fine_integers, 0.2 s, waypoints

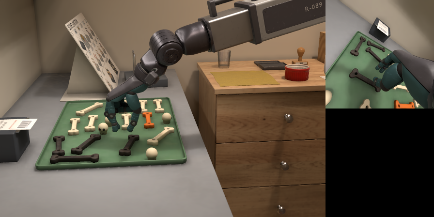R 599 356 56, 0 1 -100, 98 18 0, 21, tips 15 30 122, 24 66 123, 6 65 123, -8 31 78, -19 33 70. Base. Camera 110 1231 431, 38 -87 -31, -92 -39 -2
59898,35635,5567,-20120,-24106,-86,2113,1506,2951,12198,2355,6585,12331,622,6543,12295,-824,3142,7790,-1852,3264,7035,0,0,0

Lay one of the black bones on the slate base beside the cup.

58961,38534,4937,-19443,-24573,-146,2124,1480,2917,12226,2334,6654,12328,600,6594,12302,-828,3120,7815,-1770,3276,7045,42,-25,9
